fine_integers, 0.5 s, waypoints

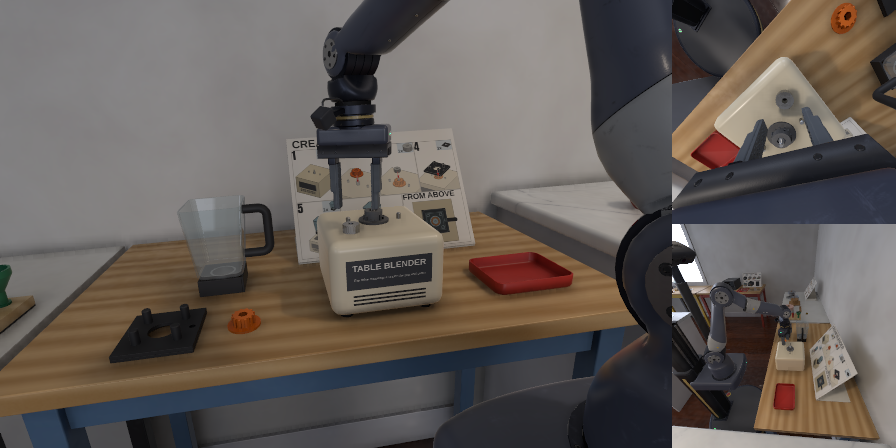R 485 155 184, 0 0 -100, 46 89 0, 52. Camera -112 303 335, 94 -17 -29, -20 -98 -5
48544,15496,18375,-7346,-30488,-32,5231

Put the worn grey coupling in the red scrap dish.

51829,11710,17383,-5039,-31008,-56,5231
